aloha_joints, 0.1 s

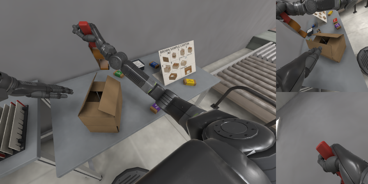R joints 49 22 -30 86 56 2 38, 649 -82 504, 52 85 9, 54 -41 73, 0, tips 31 60 109, 20 44 115, 6 31 76, -9 26 75, -24 27 73. L joints 74 37 -56 97 83 -88 -10, 475 125 304, -8 16 -98, -42 89 17, 29, tips 55 -104 74, 27 -143 97, 5 -153 102, -18 -145 97, -39 -121 88. Torso joints 339. Base. Head -32 46. Camera 68 -43 671, 58 -37 -73, -53 -85 1
[1.293, 0.642, -0.977, 1.697, 1.455, -1.538, -0.168, 0.31, 0.055, -0.104, 0.074, 0.027, -0.143, 0.097, 0.005, -0.153, 0.102, -0.018, -0.145, 0.097, -0.039, -0.121, 0.088, 0.859, 0.378, -0.525, 1.510, 0.974, 0.032, 0.664, 0.00, 0.031, 0.060, 0.109, 0.020, 0.044, 0.115, 0.006, 0.031, 0.076, -0.009, 0.026, 0.075, -0.024, 0.027, 0.073, 0.339, 0.000, 0.000, 0.000, -0.560, 0.803]

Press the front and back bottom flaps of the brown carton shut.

[1.253, 0.640, -0.958, 1.709, 1.467, -1.484, -0.199, 0.31, 0.055, -0.104, 0.074, 0.027, -0.143, 0.097, 0.005, -0.153, 0.102, -0.017, -0.145, 0.098, -0.040, -0.123, 0.085, 0.872, 0.369, -0.509, 1.473, 0.994, 0.008, 0.682, 0.00, 0.021, 0.073, 0.102, 0.019, 0.033, 0.108, 0.006, 0.031, 0.069, -0.008, 0.026, 0.071, -0.024, 0.026, 0.068, 0.339, 0.000, 0.000, 0.000, -0.558, 0.803]
